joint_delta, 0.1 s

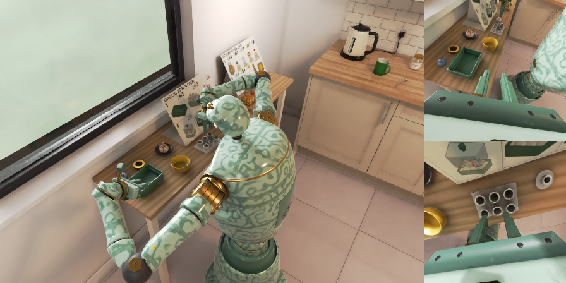R joints 128 67 -120 121 -113 94 -150, 434 -313 917, 1 1 -100, -13 -99 -1, 34. L joints 40 81 -20 120 -70 81 98, 404 246 1021, 3 -82 -57, -100 -4 -1, 26. Torso joints 247. Base. Camera -282 815 1983, 39 -64 -66, -85 -52 0

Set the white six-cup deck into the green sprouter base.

R494499499500497494504500
